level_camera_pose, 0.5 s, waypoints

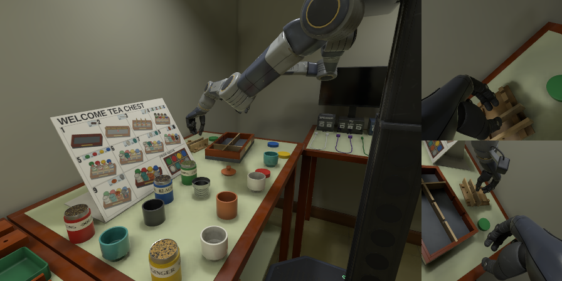R 165 212 1184, 0 100 0, -100 0 -9, 18, tips 15 31 125, 24 63 125, 6 64 125, -10 40 66, -22 39 60. L -74 294 1073, 0 100 -1, 81 0 -58, 17, tips 15 -31 125, 23 -63 125, 7 -63 125, -10 -40 66, -21 -39 60. Base. Camera 368, -1 30 95, 100 3 0
R541553546500600500400500491018t500500500i500500500m500500500r500500500l500500500 L481573518500600499581500442017t500500500i500500500m500500500r500500500l500500500 B500500500

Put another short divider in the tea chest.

R541554547500600500400500492018 L481575518500600500581500442018
